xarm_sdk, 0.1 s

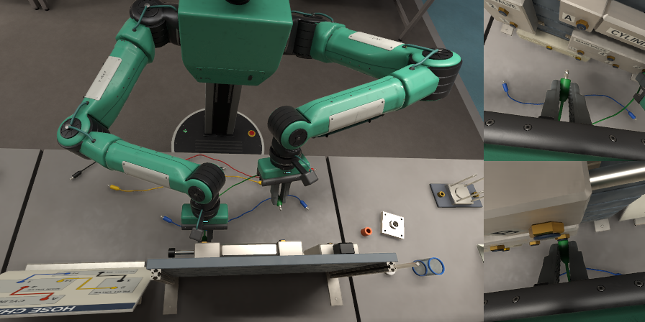R 701 -73 185, 45 0 -89, 0 -100 0, 13. L 618 110 298, 44 8 -90, 18 -98 0, 13. Base. Camera 828 -72 939, -44 13 -89, 3 99 13
right.set_servo_cartesian([700.6, -72.5, 185.3, -179.9, -26.6, 0.1])
right.set_gripper_position(98)
left.set_servo_cartesian([617.6, 110.5, 297.7, -179.8, -26.4, 10.3])
left.set_gripper_position(98)
base.move(0.0, 0.0, 0.0)

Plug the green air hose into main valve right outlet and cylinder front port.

right.set_servo_cartesian([695.5, -71.8, 186.7, -180.4, -25.5, 0.3])
right.set_gripper_position(214)
left.set_servo_cartesian([615.8, 110.2, 298.8, -179.8, -26.4, 10.3])
left.set_gripper_position(1)
base.move(-0.3, -0.1, 0.0)
